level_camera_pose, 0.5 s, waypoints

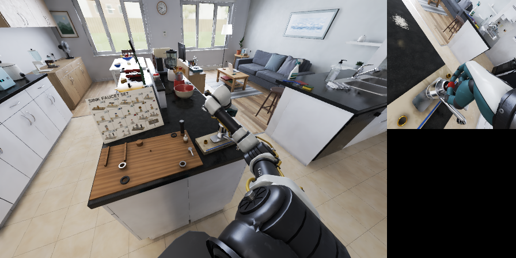R 192 444 643, 0 100 0, 69 0 72, 7, tips 18 29 106, 18 57 108, 6 45 63, -10 43 56, -22 42 51. Base. Head -42 38. Camera 624, 0 63 78, 100 0 0
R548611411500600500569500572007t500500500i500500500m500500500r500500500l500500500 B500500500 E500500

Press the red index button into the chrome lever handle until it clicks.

R548613411500600500569500572000t500502498i501494497
